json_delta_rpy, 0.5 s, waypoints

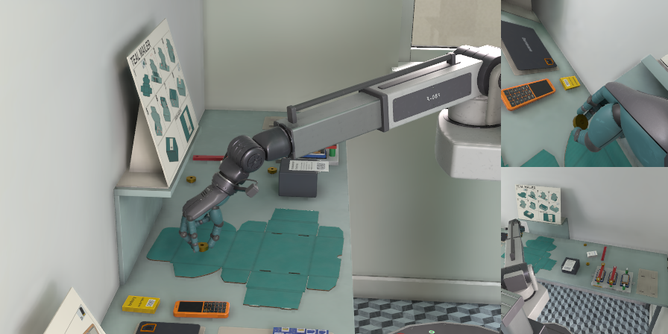R 670 540 100, 1 0 -100, 86 50 0, 21, tips 15 27 122, 24 64 123, 5 64 123, -8 28 66, -16 30 57. Base. Camera 249 2149 941, 17 -91 -37, -98 -19 0

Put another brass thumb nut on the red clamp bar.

{"arm": {"position": {"x": -12.5, "y": -125.2, "z": 22.8}, "rotation": {"roll": 0.0, "pitch": 0.4, "yaw": 0.8}, "grip": 0.07, "thumb": {"thumb_x": 1.6, "thumb_y": 16.6, "thumb_z": -5.2}, "index": {"index_x": -1.6, "index_y": -9.1, "index_z": -2.1}, "middle": {"middle_x": 0.6, "middle_y": -8.3, "middle_z": -3.0}, "ring": {"ring_x": -0.1, "ring_y": 0.0, "ring_z": -1.8}, "little": {"little_x": 0.6, "little_y": 0.1, "little_z": 1.1}}}
